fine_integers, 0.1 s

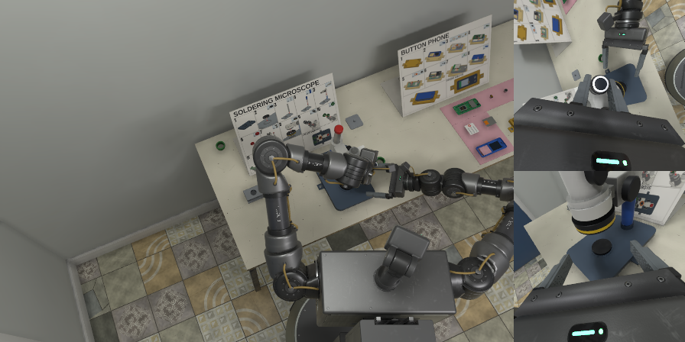R 490 -56 94, 24 89 -38, 97 -25 2, 106. L 467 -25 275, 47 -39 -79, -79 22 -57, 30. Base. Camera -236 277 1704, 43 6 -90, 1 -100 -6
48951,-5636,9438,-17122,-13362,-11593,10637,46662,-2476,27528,-16132,23166,-9209,3000,0,0,0

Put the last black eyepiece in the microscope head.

48948,-5619,9458,-17123,-13361,-11592,10637,46673,-2486,27513,-16125,23160,-9205,4425,3,-3,-3
